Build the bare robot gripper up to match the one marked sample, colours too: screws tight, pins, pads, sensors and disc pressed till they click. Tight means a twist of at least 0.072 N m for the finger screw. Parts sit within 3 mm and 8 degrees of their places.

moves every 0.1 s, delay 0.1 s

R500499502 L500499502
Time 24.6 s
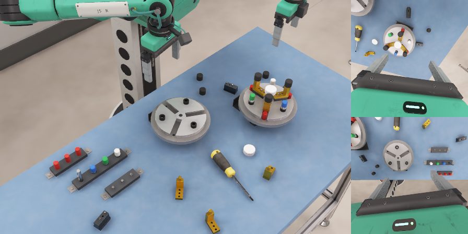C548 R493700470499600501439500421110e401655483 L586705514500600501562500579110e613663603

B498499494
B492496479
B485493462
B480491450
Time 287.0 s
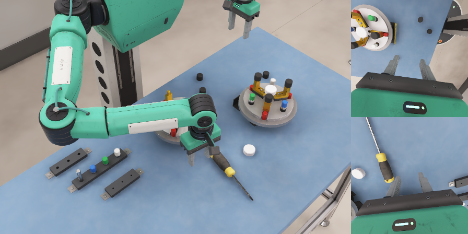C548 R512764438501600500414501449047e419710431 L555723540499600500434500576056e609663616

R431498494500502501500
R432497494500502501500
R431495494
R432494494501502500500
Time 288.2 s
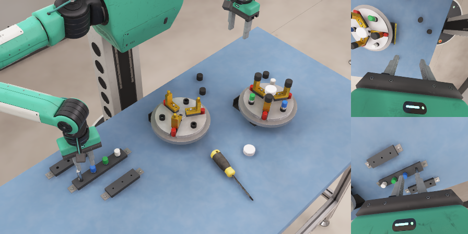C548 R432760430501600500410500455030e345696464 L555722540500600500434500575056e609663616

R486500500
R495500501500501501500
R499499501
hold
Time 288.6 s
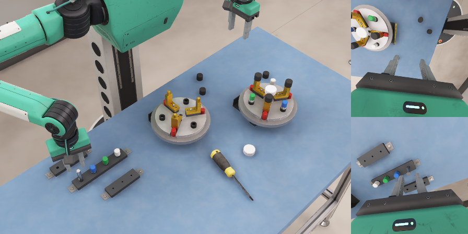C548 R428760430500600500410500456030e343695467 L555723540500600500434500575056e609663616

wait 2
R500499501
hold
R501499502
hold
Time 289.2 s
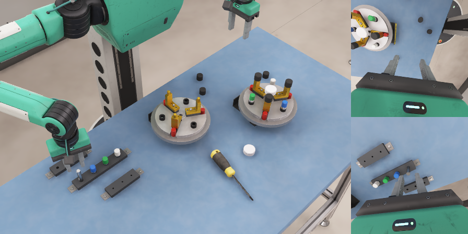C548 R428760430500600500410500456030e343696467 L555723540500600500434500576056e609663616

hold
R500503501
R501508500
R502513500
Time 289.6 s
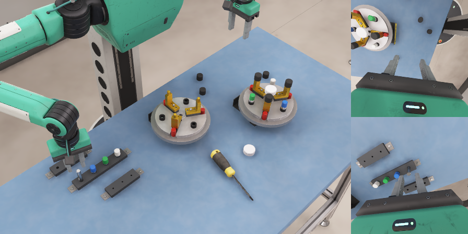C548 R428762430500600500410500456030e343696467 L555723540500600500434500576056e609663616

R502516500500500499500
R501513501
R500508501
hold
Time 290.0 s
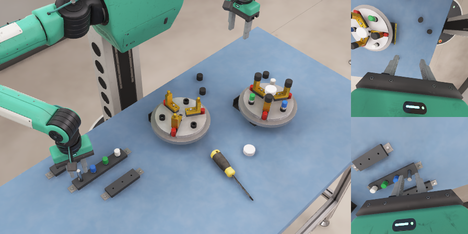C548 R429768429501600500410501456030e344696465 L555723540500600500434500575056e609663616

R500500502
R500499502500500500470
R500499501
hold
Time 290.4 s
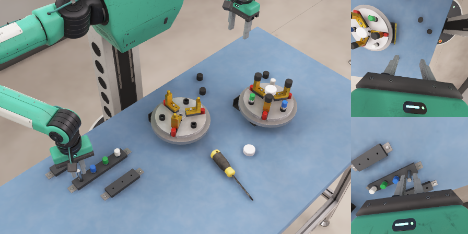C548 R429768430501600500410501456011e344696465 L555723540500600500434500575056e609663616

hold
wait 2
R500492501
R501482502
R507469506
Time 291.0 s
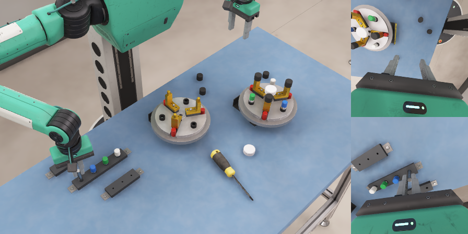C548 R429767429501600501410501456011e344696466 L555723540500600500434500575056e609663616

R516460513
R531462523
R544470532
R552480536e539508462
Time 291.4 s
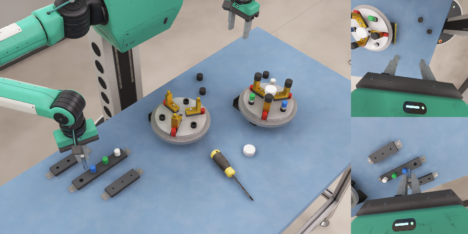C548 R439751436501600500410501456011e351698459 L554722540500600500434500575056e609663616

R554486538e548506460
R554488539e555505461
R554489540e561506463
R554489539e566505466
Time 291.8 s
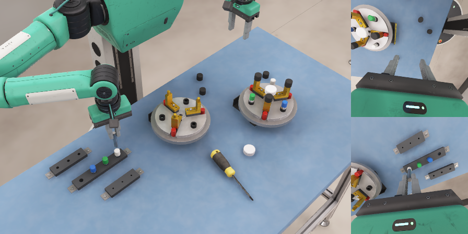C548 R459746450500600500410500456011e367700446 L555723540500600500434500576056e609663616

R554489539e572501471
R554488539e577499477
R553489538e577497484
R551493537e573499490
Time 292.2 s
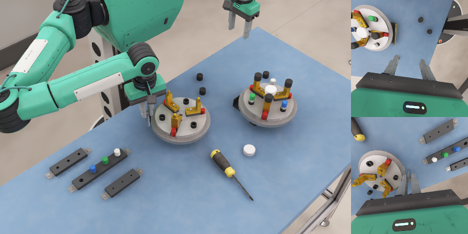C548 R486741469500600500410500456011e406700431 L555723540500600500434500576056e609663616

R547497535e569499497
R536507526
R523515517
R509516508
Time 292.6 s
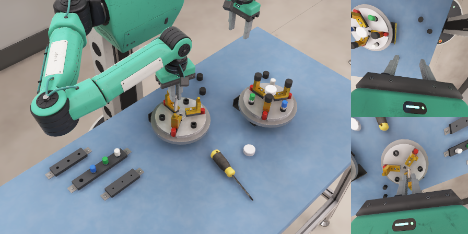C548 R503741481499600500410499456011e427700431 L555723540499600500434500576056e609663616

R501513502
R498507500
hold
hold
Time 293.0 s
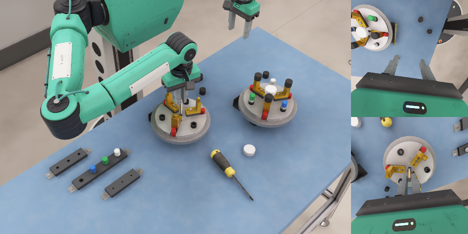C548 R506747483500600500410500456011e430704431 L555723540500600500434500576056e609663616

hold
hold
R499499500
R498499499
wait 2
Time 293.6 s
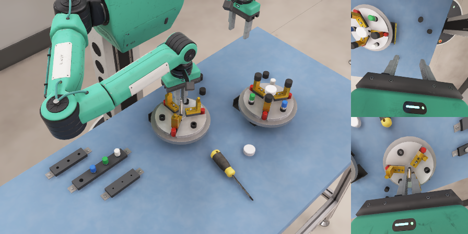C548 R506747483500600500410500456011e429704431 L555723540499600500434500575056e609663616

hold
R500500501502500501500
R500501501505500502500
R500502501505500502500
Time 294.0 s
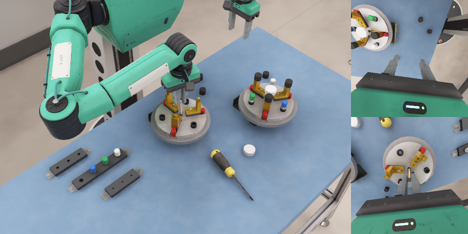C548 R506747483499600502410500456011e429704431 L555723540499600500434500575056e609663616

R499504500
R499505500
R499505501
R499504501
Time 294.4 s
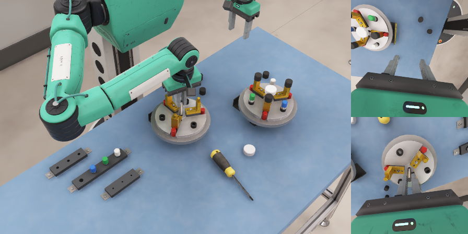C548 R506749483498600506410501456011e429706431 L555723540499600500434500575056e609663616

R499504501
R499506501
R499499500
hold
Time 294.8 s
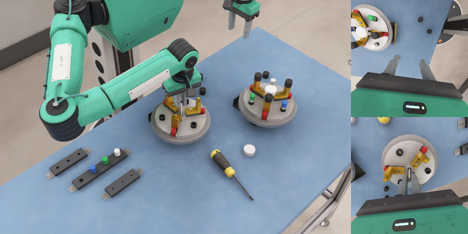C548 R506750483498600506410501456011e428706431 L555723540500600500434500576056e609663616

hold
hold
hold
hold
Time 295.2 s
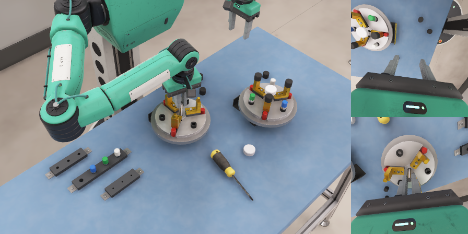C548 R506749482498600506410501456011e428706431 L555723540499600500434500576056e609663616

R499495501
R500492502
R500491502
R499492501501500501500
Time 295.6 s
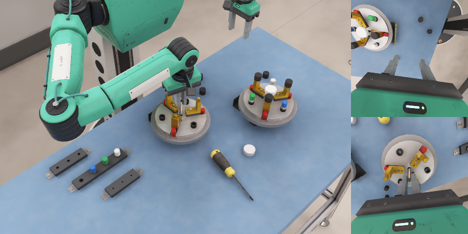C548 R506748483498600506410501456011e429705431 L555723540499600500434500576056e609663616

hold
R499498500500500500500
hold
hold
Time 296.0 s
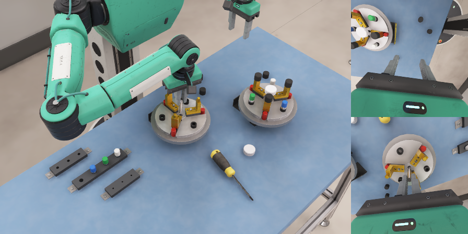C548 R506746483497600507410500456011e429704431 L555723540499600500434500575056e609663616

R499500501
R499502501499500499500
R500503501498500499500
R499504500498500499500
R499504500498500499500
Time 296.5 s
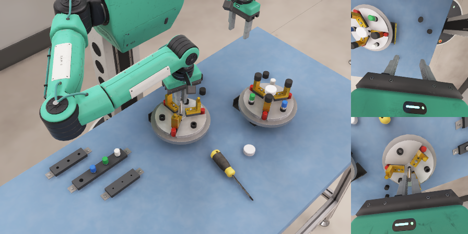C548 R506747483498600505410500456011e429705431 L555723540499600500434500575056e609663616

R499505500498500499500
R499505501
R499504501
R499504501
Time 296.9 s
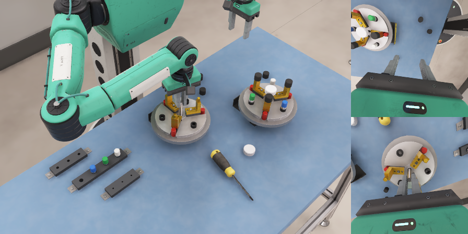C548 R506750483499600503410500456011e429706431 L555723540499600500434500575056e609663616

R499505501
R499505501
R499504501
R499504501
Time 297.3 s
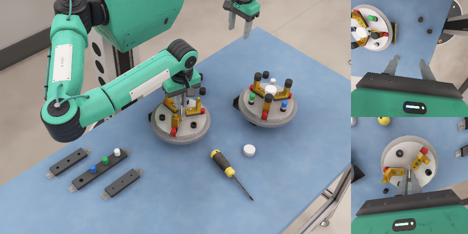C548 R506752483499600503410500456011e429707431 L555723540499600500434500575056e609663616

R499504501
R499503501
hold
hold
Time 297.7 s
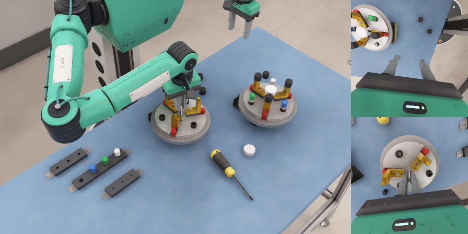C548 R506753483499600502410500456011e429708431 L555723540499600500434500576056e609663616

R499500501
R499499501500500500511
hold
hold
hold
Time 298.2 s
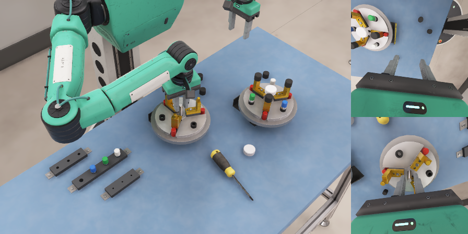C548 R506753483499600502410500456022e429708431 L555723540499600500434500575056e609663616

R500498500
R500493500
R499485500
R501472500
R506464498
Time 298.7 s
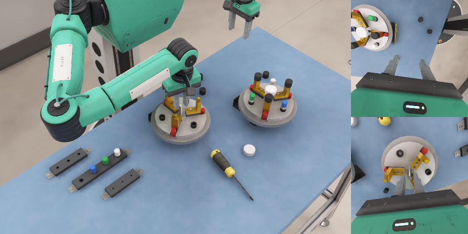C548 R506749482499600502410500456022e429706431 L555723540499600500434500575056e609663616

R520471492
R535485486499500500536
R544505483
R548521481499500499500e532506507
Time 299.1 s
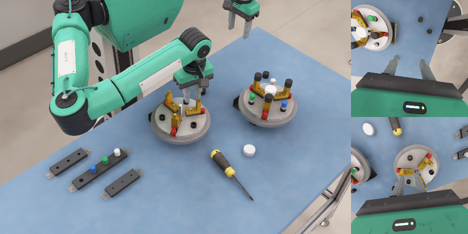C548 R520740477499600502410500456049e440701432 L555723540500600500434500575056e609663616

R548530480
R546533480
R544537482499500499500
R543538482
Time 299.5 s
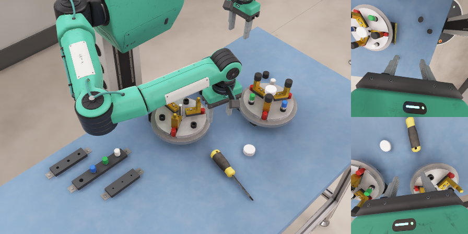C548 R538752469499600502410500456058e450705435 L555723540500600500434500576056e609663616

R540537483
R536533485
R530527488498499499500
R524520490
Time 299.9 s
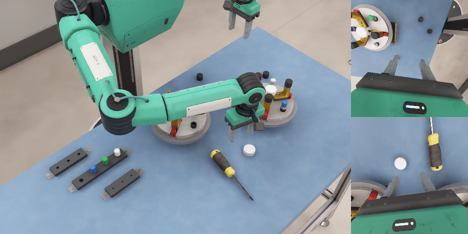C548 R557769462499600501410499456058e466712442 L555723540499600500434500576056e609663616

R516512493
R508507496
R503503498
hold
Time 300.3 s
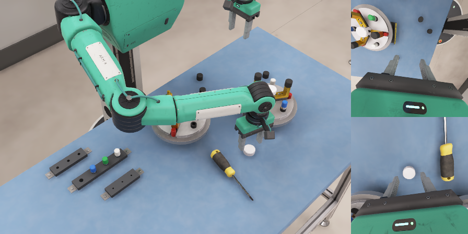C548 R562773459500600500410500456058e470714445 L555723540499600500434500576056e609663616

hold
hold
R499508500
R499516500
R498518500
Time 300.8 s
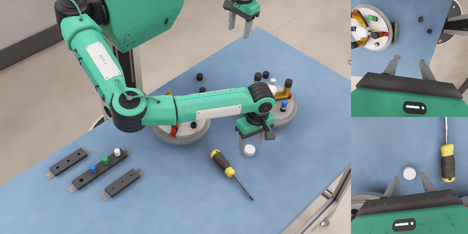C548 R562774459500600500410500456058e470714445 L555723540499600500434500575056e609663616

R498514500
R499507501
R499501501
hold
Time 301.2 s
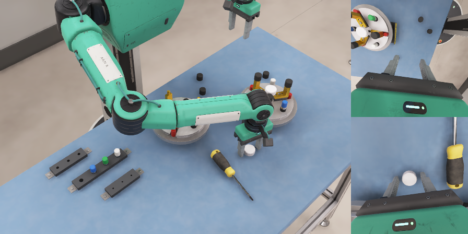C548 R562780459500600500410500456058e470717446 L555723540499600500434500575056e609663616

R498499500500500499460
R499499500500500499460
R499499500500500500460
R499499500500500500463
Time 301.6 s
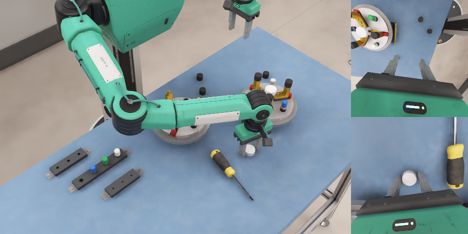C548 R562780459501600500410500456037e470718445 L555723540499600500434500576056e609663616

hold
hold
R498492500
R497483501
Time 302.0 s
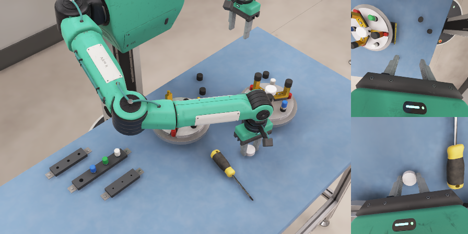C548 R562780459500600500410500456037e470718446 L555723540499600500434500575056e609663616

R487471501
R475462501
R461459501
R451460503
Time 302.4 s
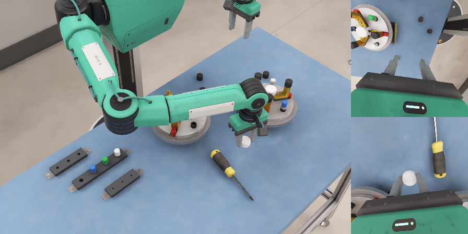C548 R552765460501600499410501456037e461710440 L555723540499600500434500576056e609663616

R445462506
R443465511
R445468519
R447472527
